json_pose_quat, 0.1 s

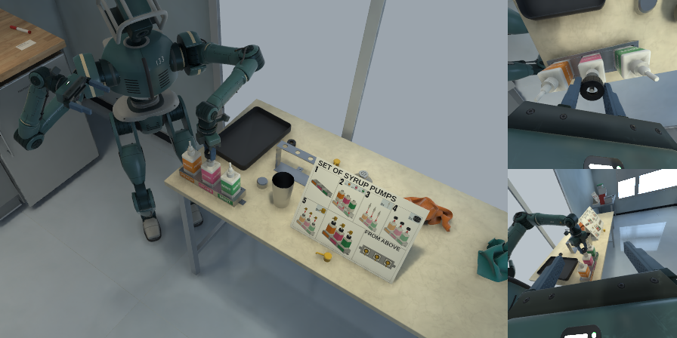R 320 -211 444, 64 73 -23, 75 -67 -3, 110. L 474 127 190, -1 0 -100, 100 10 -1, 39. Base. Camera 1637 -225 1420, -61 28 -74, 41 91 1
{"right": {"position": [0.320, -0.211, 0.444], "rotation": [0.266, -0.718, -0.311, -0.563], "gripper": 0.110}, "left": {"position": [0.474, 0.127, 0.190], "rotation": [0.002, -0.672, -0.741, 0.004], "gripper": 0.039}, "base": [0.000, 0.000, 0.000]}

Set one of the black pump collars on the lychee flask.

{"left": {"position": [0.474, 0.127, 0.178], "rotation": [0.000, -0.645, -0.764, 0.002], "gripper": 0.033}}
